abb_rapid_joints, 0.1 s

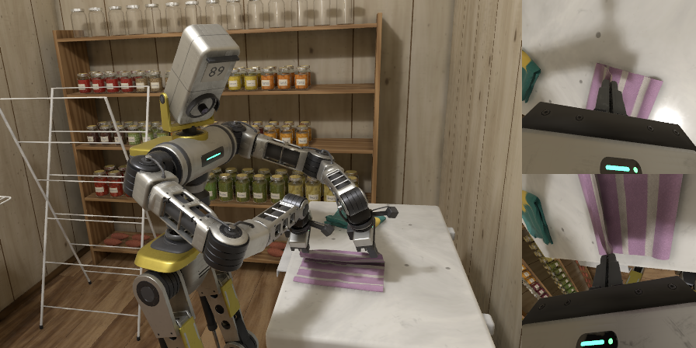R joints 69 20 -89 105 -103 57 -107, 348 95 924, -6 54 -84, 16 -82 -54, 2. L joints 73 14 -83 72 -130 103 63, 540 132 925, 18 43 -88, 17 -90 -41, 2. Torso joints 458. Base. Camera 770 -1038 1535, -42 86 -30, 90 43 -4
T_ROB_R: MoveAbsJ [69.2,19.5,-89.1,104.7,-102.9,56.9,-107.3], vmax, fine, tool0;
T_ROB_R: g_MoveTo 1.9;
T_ROB_L: MoveAbsJ [72.8,13.6,-82.8,71.8,-130.1,103.5,62.9], vmax, fine, tool0;
T_ROB_L: g_MoveTo 2.5;
Set_torso [458.2];
Set_base [0.0,0.0,0.0];

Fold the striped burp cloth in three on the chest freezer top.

T_ROB_R: MoveAbsJ [67.0,23.9,-88.3,105.4,-100.4,54.2,-112.3], vmax, fine, tool0;
T_ROB_R: g_MoveTo 4.0;
T_ROB_L: MoveAbsJ [72.8,8.2,-85.4,66.2,-132.1,103.4,62.6], vmax, fine, tool0;
T_ROB_L: g_MoveTo 4.2;
